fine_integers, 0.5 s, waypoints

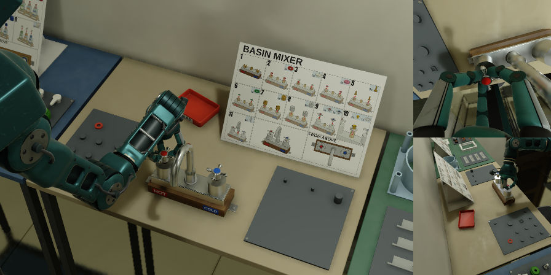R 546 64 132, 0 0 -100, -57 -82 0, 15, tips 0 -9 147, 17 10 151, -17 10 151. Base. Camera -327 -645 1383, 57 37 -73, 55 -84 0
54564,6391,13175,29972,-9326,-66,1537,0,-895,14664,1705,984,15122,-1673,966,15106,0,0,0

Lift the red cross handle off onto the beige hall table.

54562,6382,13796,29985,-9329,-46,37,0,314,13902,-1395,-758,12913,1427,-734,12907,8,0,-7
